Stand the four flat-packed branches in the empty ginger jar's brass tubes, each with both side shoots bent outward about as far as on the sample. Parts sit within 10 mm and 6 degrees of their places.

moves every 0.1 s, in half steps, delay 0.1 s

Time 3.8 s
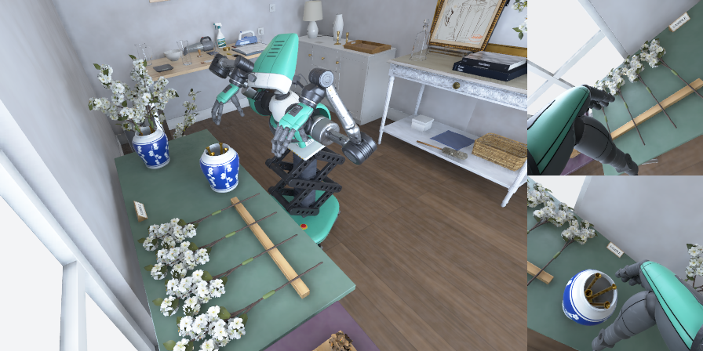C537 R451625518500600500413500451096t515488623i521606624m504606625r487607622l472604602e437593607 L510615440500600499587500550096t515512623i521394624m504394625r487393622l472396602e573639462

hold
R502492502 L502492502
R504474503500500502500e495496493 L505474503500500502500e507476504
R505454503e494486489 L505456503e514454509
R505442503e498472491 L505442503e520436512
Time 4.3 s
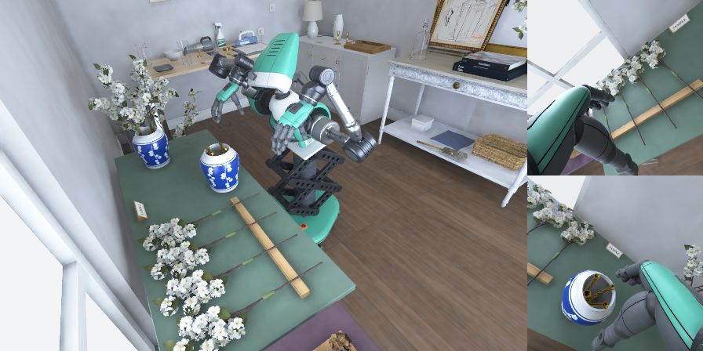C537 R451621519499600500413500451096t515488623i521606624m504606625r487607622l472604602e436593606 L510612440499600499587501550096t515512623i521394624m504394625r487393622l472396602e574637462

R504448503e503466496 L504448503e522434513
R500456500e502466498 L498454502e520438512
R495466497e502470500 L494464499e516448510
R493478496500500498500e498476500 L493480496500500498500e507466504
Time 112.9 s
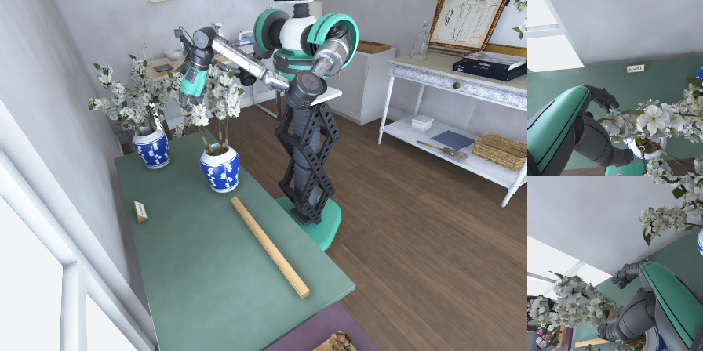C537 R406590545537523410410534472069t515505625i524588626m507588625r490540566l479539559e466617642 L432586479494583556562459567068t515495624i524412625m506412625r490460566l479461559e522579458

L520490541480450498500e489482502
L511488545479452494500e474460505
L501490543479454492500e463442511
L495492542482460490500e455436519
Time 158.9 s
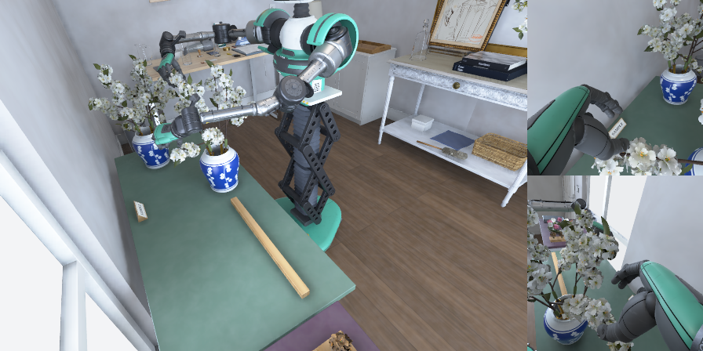C537 R398592549540586470472481406068t515505624i523588626m506588626r490540566l479539559e439563649 L404618462483586549597524492050t515484626i525420627m507418626r490460565l479461559e512585469

Lt501512498r500500501
hold
Lt501503500
Lt500499500
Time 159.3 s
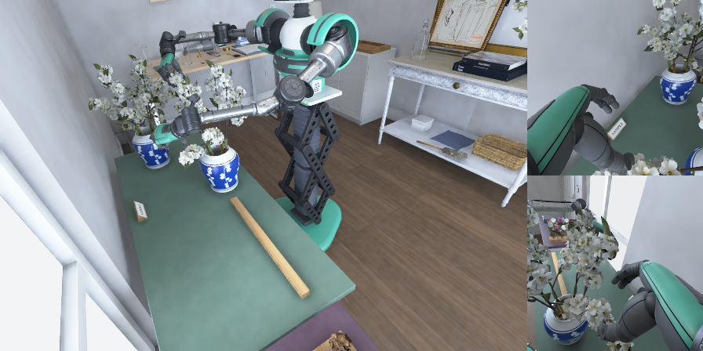C537 R398592549540586470472481406068t515505624i523588626m506588626r490540566l479539559e439563649 L405618462483586549597524492074t515501623i524412625m506412625r490460566l478461559e512585469

Lt500498500
Lt500496501
Lt500495501
Lt500495501
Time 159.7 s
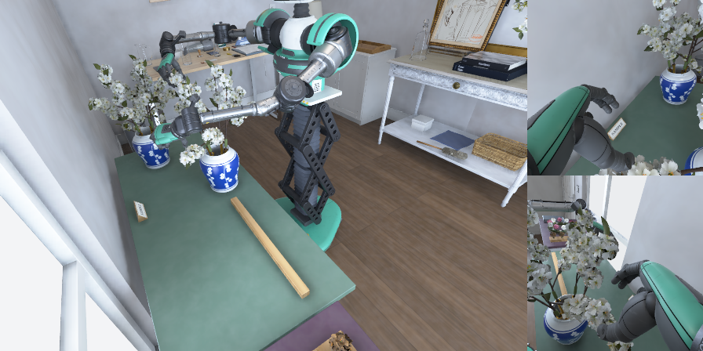C537 R398592549540586470472481406068t515505624i523588626m506588626r490540566l479539559e439563649 L404619462483586549597524492072t515499624i524412625m506412625r490460566l478461559e512585469

hold
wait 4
L500496498
L505474485
L510448473
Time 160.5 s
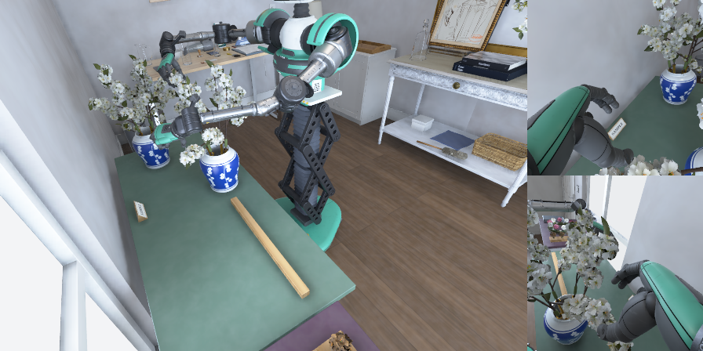C537 R398592549540586470472481406068t515505624i523588626m506588626r490540566l479539559e439563649 L405618462483586549597524492068t515495624i524412625m506412625r490460566l478461559e512585469

L515422468498502502500
L519406475493506503500
L520386490487514505500
L523374509482520509500
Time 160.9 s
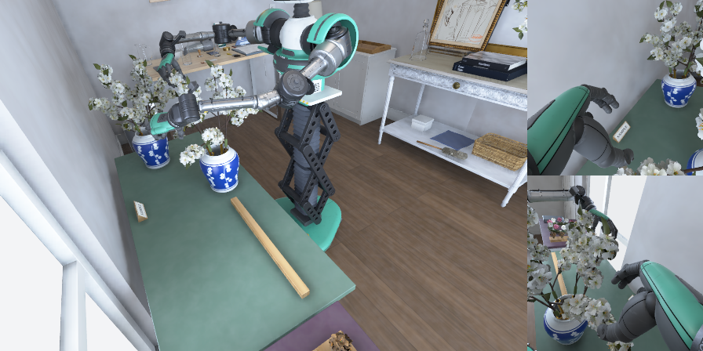C537 R398592549540586470472481406068t515505624i523588626m506588626r490540566l479539559e439563649 L407605456482586547596525490068t515495624i524412625m506412625r490460566l478461559e513580465

L526370522480524510500
L531374529475528511500e507450485
L536378534472532515500e507448485
L542382543470536516500
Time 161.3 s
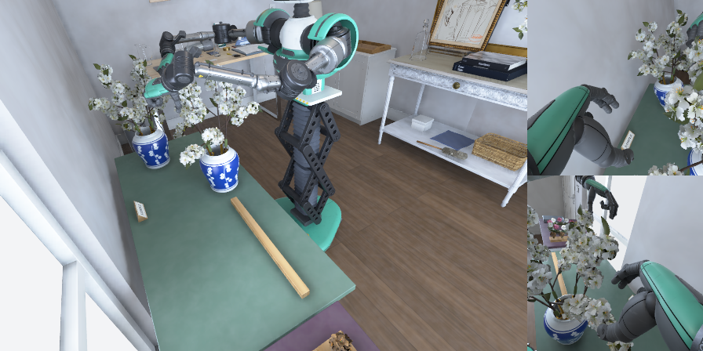C537 R398592549540586470472481406068t515505624i523588626m506588626r490540566l479539559e439563649 L412579459483591537591528471068t515495624i524412625m506412625r490460566l478461559e514570462

L547398550468538516500
L550416557466538517500
L550444563466538517500
L549468567466538517500
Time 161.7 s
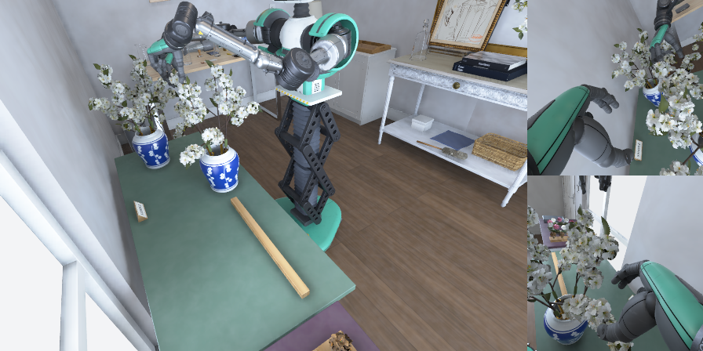C537 R398592549540586470472481406068t515505624i523588626m506588626r490540566l479539559e439563649 L421558468479596520577528442068t515495624i524412625m506412625r490460566l478461559e516563460

L548496573466540517500
L545520577468540518500
L538546581468538516500e523534488
L532566582471536514500
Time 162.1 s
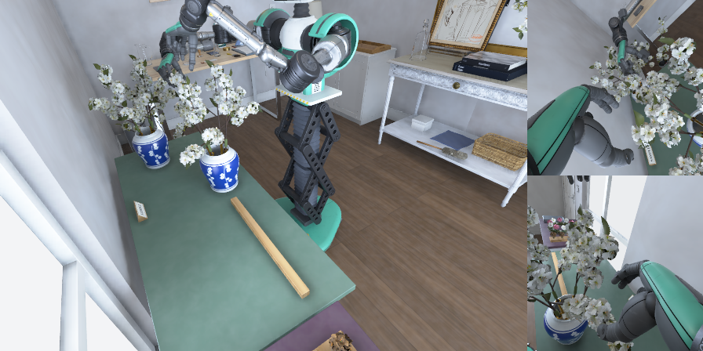C537 R398592549540586470472481406068t515505624i523588626m506588626r490540566l479539559e439563649 L430556482470595502555519418068t515495624i524412625m506412625r490460566l478461559e520566457

L518578569475530511500
L504580548484522509500
L489572524493512505500
L480562506
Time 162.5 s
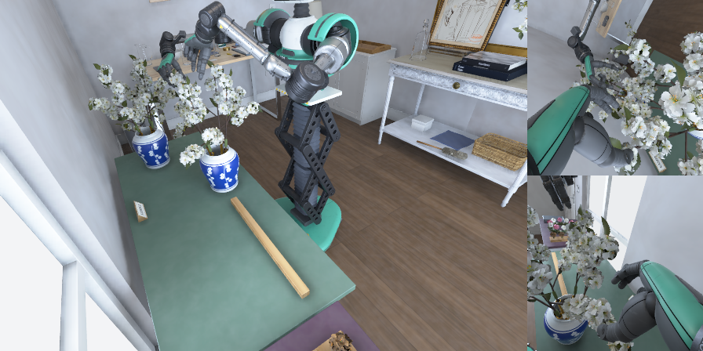C537 R398592549540586470472481406068t515505624i523588626m506588626r490540566l479539559e439563649 L434570496461592492535506407068t515495624i524412625m506412625r490460566l478461559e523574456

L480552496502502502500
L486544491505502505500
L501528484513508515500
L515512479522512523500
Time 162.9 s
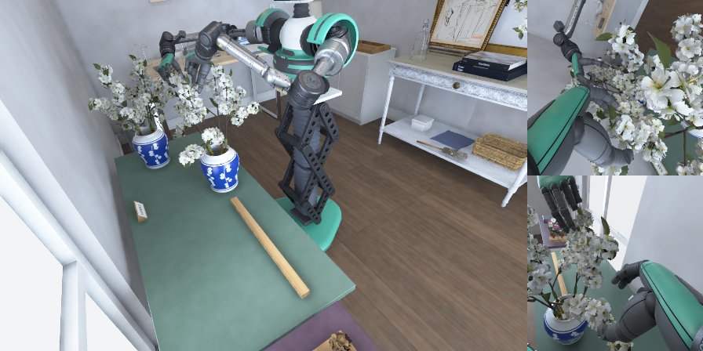C537 R398592549540586470472481406068t515505624i523588626m506588626r490540566l479539559e439563649 L430581496459591493532507406069t515495624i524411625m506411625r490460566l478461559e524580457

L522508472529516526500
L521506466536520526500
L515508458542522523500m500502500
L508508459545522518500
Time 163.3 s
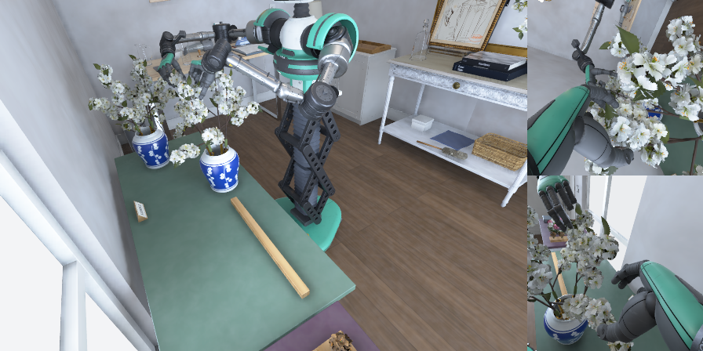C537 R399592549540586470472480406068t515505624i523588626m506588626r490540566l479539559e439563649 L433583492444582515518529406069t515495624i524411625m506410625r490460566l479461559e533590456

L502510462543522511500
L497508463538522506500m500502500
L493508466533520501500i499501500
L492504472527516499500
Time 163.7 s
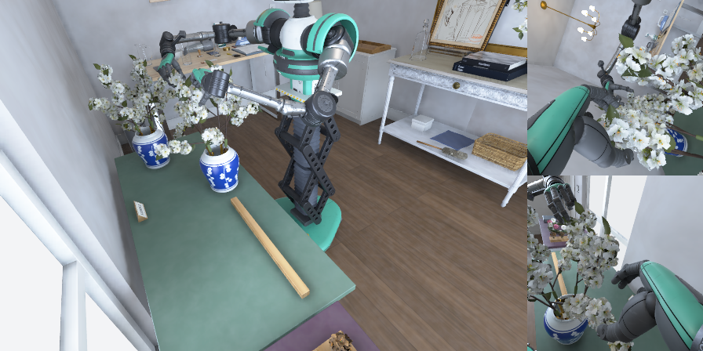C537 R398592549540586470472481406068t515505624i523588626m506588626r490540566l479539559e439563649 L434585485442567546500557418069t515495624i525411625m506411625r490460566l479461559e533597460

L495502483516508499500i498499500
Li497499500
Li497498500
Li497497500m500503499
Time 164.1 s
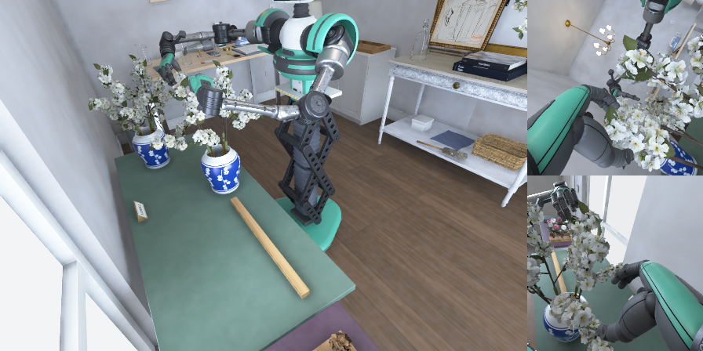C537 R398592549540586470472481406068t515505624i523588626m506588626r490540566l479539559e439563649 L434586482446560559494567426068t515495624i525414625m506411626r490460566l479461559e528597462

L494496499t500496500i498503500m500501499
L475494501500500498500t500494500i499505500m501500500
L456492503e462472506
L463494503t499495500i500505500
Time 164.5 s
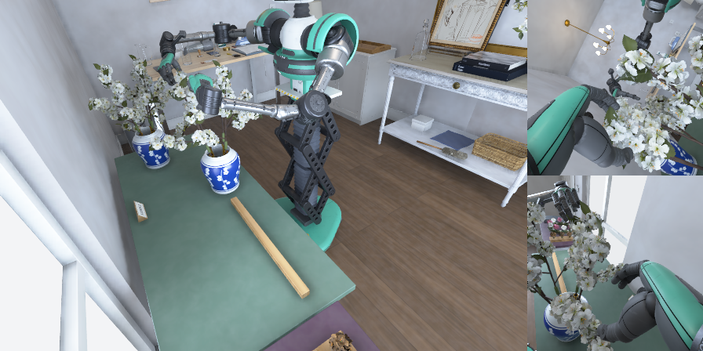C537 R399592549540587470472481406068t515505624i523588626m506588626r490540566l479539559e439563649 L432585482446561558494567426064t516492624i524416625m506411625r490460566l479461559e527596463

L482498500t499495500i500505500
Li500505500m499500500
Lt500496500i499505500
Lt500496500i499505500
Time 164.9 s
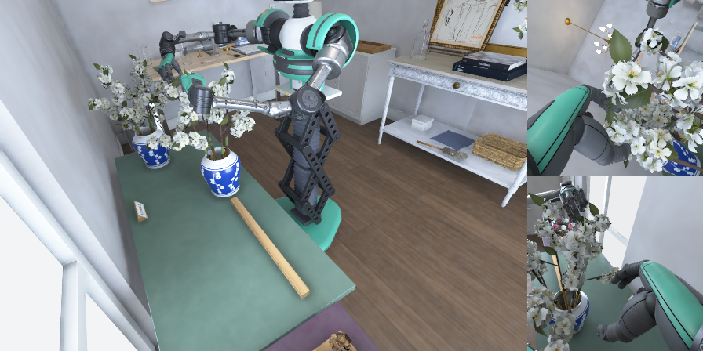C537 R398592549540586470472481406068t515505624i523588626m506588626r490540566l479539559e439563649 L427584482446561559495567426055t515486624i524422626m507411625r490460566l479461559e522592463

Li500505500
Lt500497500i500505500
Lt500497500i500505500
Lt500497500i500506500
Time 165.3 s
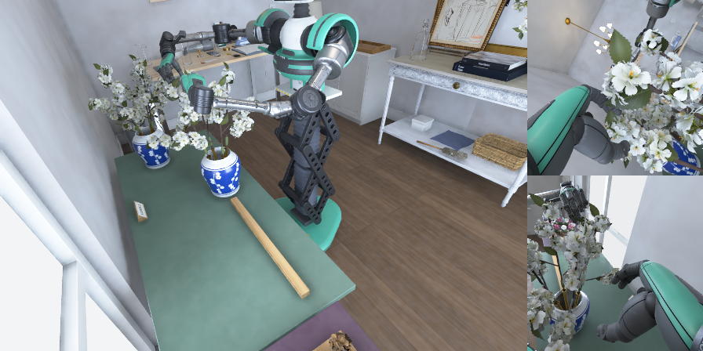C537 R398592549540586470472481406068t515505624i523588626m506588626r490540566l479539559e439563649 L428584482446561559495567426048t515483624i524428626m506411625r490460566l479461559e523592463

Lt500497500i500506500
Lt500497500i500506500
Lt500497500i500506500
Lt500505500i500497500m500511500
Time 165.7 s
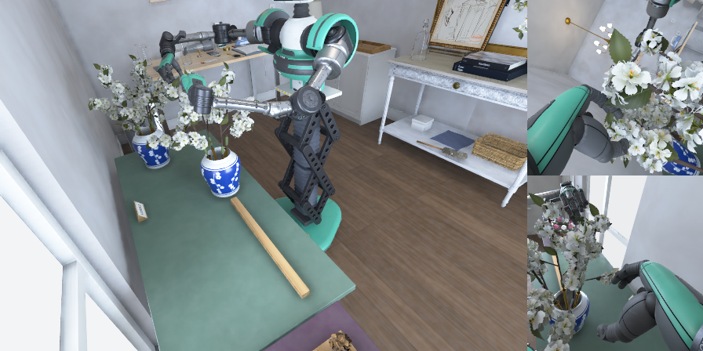C537 R398592549540586470472481406068t515505624i523588626m506588626r490540566l479539559e439563649 L428584482446561559495567426042t515479624i524434626m506411625r490460566l479461559e523592463

Lt500511500i500482500m500506500
Lt500516500i500471499m500499500
Li500479499
Li499487499m500495500
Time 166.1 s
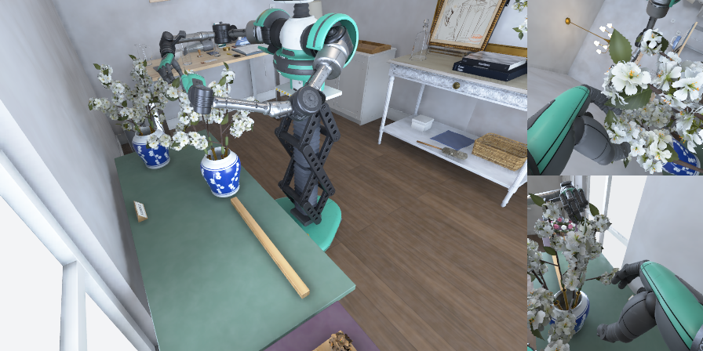C537 R398592549540586470472481406068t515505624i523588626m506588626r490540566l479539559e439563649 L428584482446561559495567426054t515488624i524421626m506416626r490460566l479461559e523592463

Li500499500
hold
Li500503500
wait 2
L500500502
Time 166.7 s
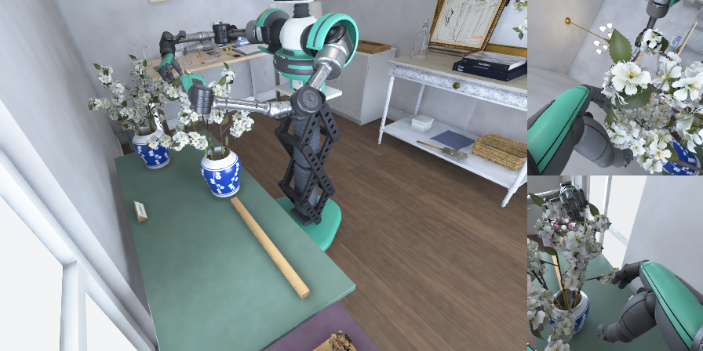C537 R398592549540586470472481406068t515505624i523588626m506588626r490540566l479539559e439563649 L428584482446561559495567426068t515495624i524412625m506412626r490460566l479461559e523592463

L483512513
L461528529
L462526527
L479516514m500503500
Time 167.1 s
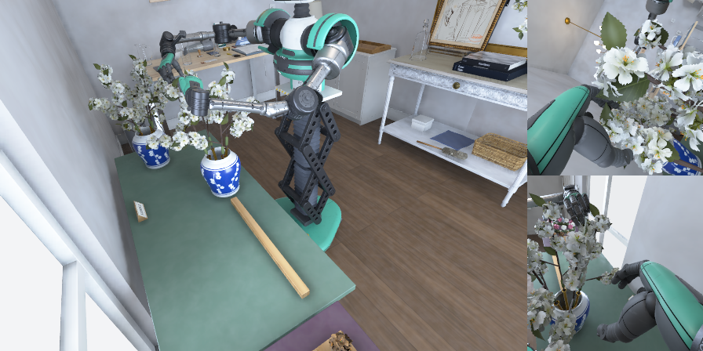C537 R399592549540587470472481406068t515505624i523588626m506588626r490540566l479539559e439563649 L423588486446560559494567426070t515495624i524412625m506409625r490460566l478461559e520592466

Lm500504499
hold
hold
Lm500503500
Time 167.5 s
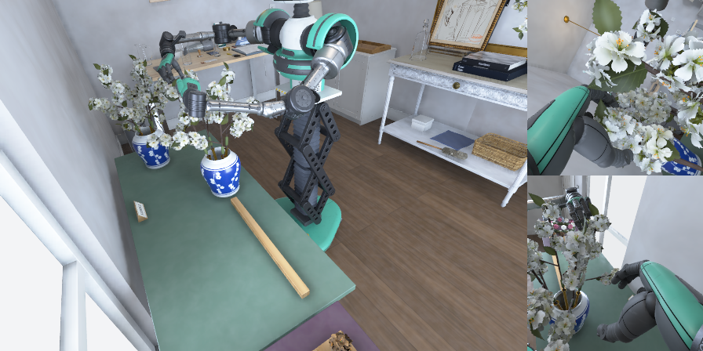C537 R398592549540586470472481406068t515505624i523588626m506588626r490540566l479539559e439563649 L421589487446561559495567426069t515495624i524412625m506411625r490460566l479461559e518592467

hold
Li500506500m500501500
hold
Li500506500m500500501
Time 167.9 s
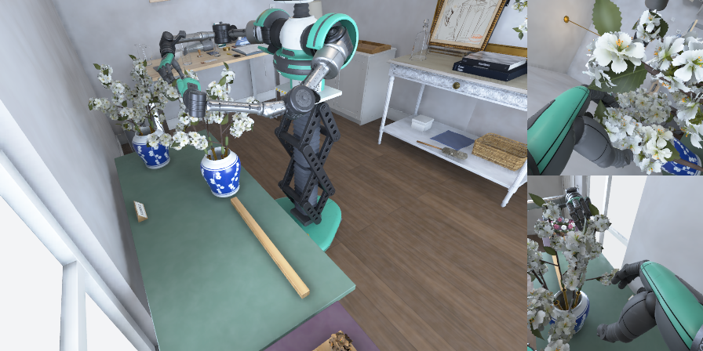C537 R398592549540586470472481406068t515505624i523588626m506588626r490540566l479539559e439563649 L422589487446561558495567426068t515495624i524415625m506411625r490460566l479461559e518592467

Lt500498500i500501500m500501500
Lt501493500i500502500m500503500r500500499l500500499
Lr500500497l501500497
Lt501493500i500503500m500503500
Lt501493500i500504500m500504500r500500497
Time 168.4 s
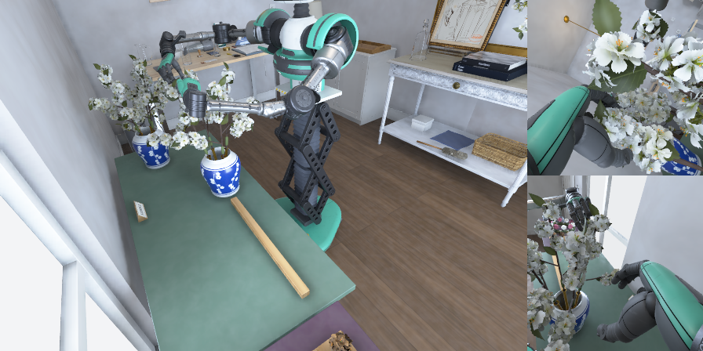C537 R398592549540586470472481406068t515505624i523588626m506588626r490540566l479539559e439563649 L422589487446561558495567426066t515494624i524416625m506411625r490460565l479461558e518592467

Lr500500497l500499498
Li499504500
Lr500499498l500499498
hold
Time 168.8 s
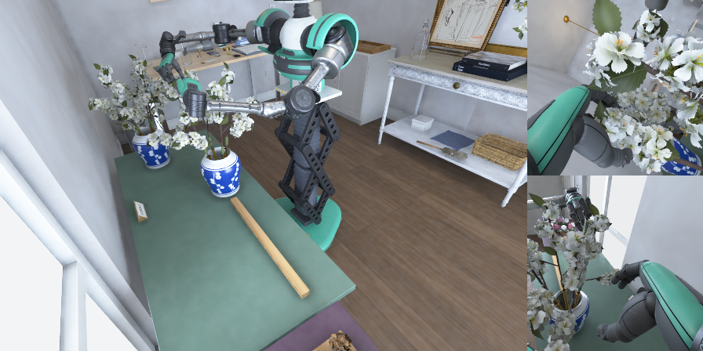C537 R398592549540586470472481406068t515505624i523588626m506588626r490540566l479539559e439563649 L422589487446561558495567426065t515494624i524417625m506411625r491460561l479460555e518592467

hold
Lr499499498
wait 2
Lt501497500i500502500m500502500r501500500
Lt500501500i500500501m500501500r501500501
Li500499500m500499500
Lt500502500i500498500m500498500
Lt500502500i500497499m500497500
Lt500503500i500497500m500497500
Lt500505500i500492500m500495500r499500502l500500502
Lt501503500m500498500l500500503
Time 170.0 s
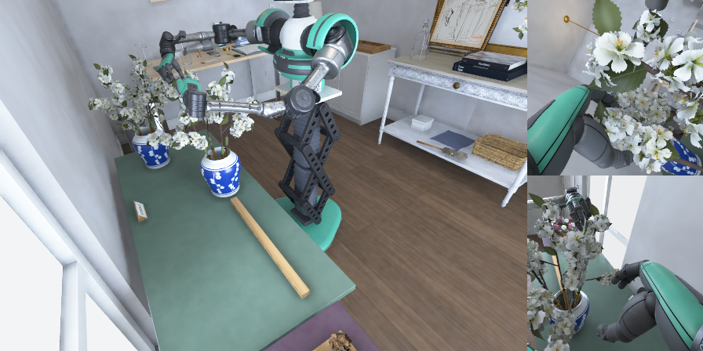C537 R398592549540586470472481406068t515505624i523588626m506588626r490540566l479539559e439563649 L422589487446561559495567426072t514497624i524413625m506408625r491458560l479460554e518592467

hold
Lr500500502
Lr500500502l500500502
Lr500500502
L505494497r500500502
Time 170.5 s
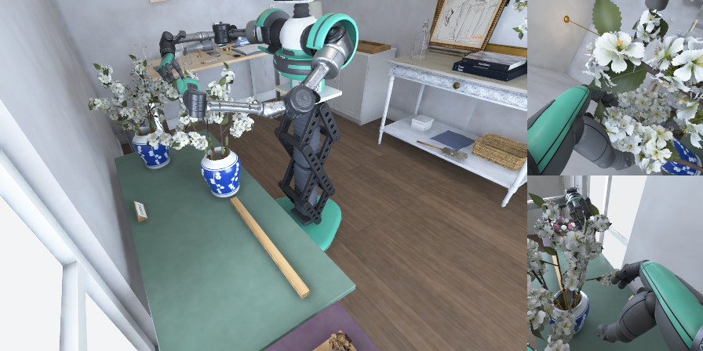C537 R398592549540586470472481406068t515505624i523588626m506588626r490540566l479539559e439563649 L422589487446561559495567426078t515500624i524407625m506406625r490458563l478460558e518592467

L511486488l500500501
L519480479r500501501
L521476476r500501501l500501501
L526472473
